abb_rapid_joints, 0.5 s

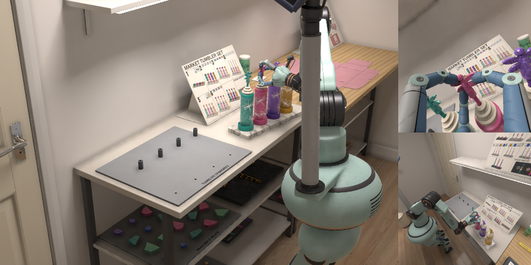R joints 58 47 112 130 85 -10, 471 -427 279, 99 -13 7, 0 -47 -89, 27, tips 0 -22 133, 21 10 133, -18 9 133. Torso joints 312. Base. Camera -618 1521 1057, 53 -72 -44, -81 -59 0
MoveAbsJ [58.5,46.5,111.5,129.5,84.8,-9.9], vmax, fine, tool0;
g_MoveTo 27.3;
Set_thumb [0.0,-21.5,132.9];
Set_index [21.3,9.7,132.6];
Set_middle [-18.1,8.5,133.0];
Set_torso [311.7];
Set_base [0.0,0.0,0.0];

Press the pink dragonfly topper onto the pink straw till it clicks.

MoveAbsJ [58.4,47.6,111.2,129.7,85.2,-10.4], vmax, fine, tool0;
g_MoveTo 31.6;
Set_thumb [0.0,-25.1,133.2];
Set_index [23.7,10.4,132.7];
Set_middle [-20.2,9.3,133.0];
